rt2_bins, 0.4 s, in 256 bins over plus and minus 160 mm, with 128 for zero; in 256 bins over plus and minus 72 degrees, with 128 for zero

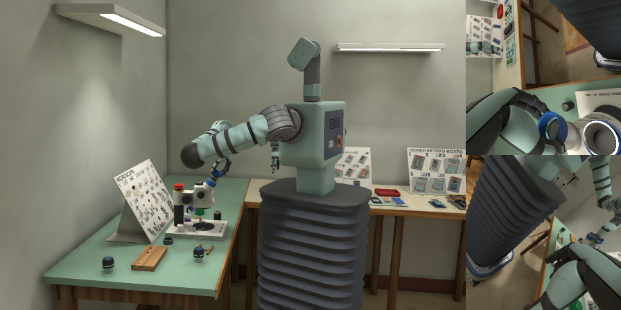R 305 -357 221, 0 0 -100, -17 99 0, 59, tips 12 -10 103, 12 88 104, 5 37 62. L 407 17 262, 45 24 -86, 21 91 36, 38, tips 13 -10 105, 21 -60 106, 5 -60 106. Base. Camera -496 1409 631, 50 -85 -17, -86 -51 2

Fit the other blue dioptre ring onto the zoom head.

0 128 128 128 128 128 128 67 128 128 128 128 128 128 128 128 128 132 130 121 128 128 128 183 128 128 128 128 128 128 128 128 128 128 128 128
